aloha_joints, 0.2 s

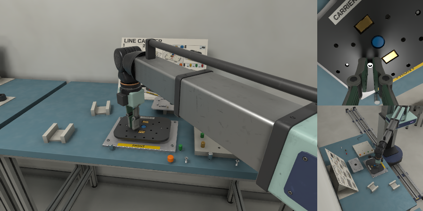R joints 50 90 163 161 0 -90 76, 553 -601 897, 0 0 -100, -80 59 0, 8. Torso joints 630. Base. Camera 385 -22 1279, 12 -88 -46, -99 -14 0
[0.873, 1.577, 0.163, 0.161, -0.005, -1.578, 1.335, 0.08, 0.630, 0.000, 0.000, 0.000]

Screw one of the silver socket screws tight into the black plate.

[0.872, 1.574, 0.162, 0.161, -0.003, -1.578, 1.978, 0.00, 0.630, 0.000, 0.000, 0.000]
